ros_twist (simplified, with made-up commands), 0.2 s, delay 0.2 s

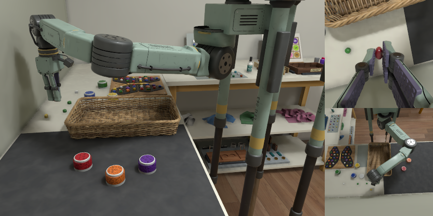R 762 -150 109, 0 0 -100, 40 92 0, 12. Base. Camera 562 775 437, -19 -90 -40, -98 21 0

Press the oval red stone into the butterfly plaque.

twist: {linear: {x: -0.163, y: -0.182, z: 0.003}, angular: {x: 0.00, y: -0.02, z: 0.18}}
gripper: {position: 0.000}
cmd_vel: {linear: {x: 0.000, y: 0.000}, angular: {z: 0.00}}
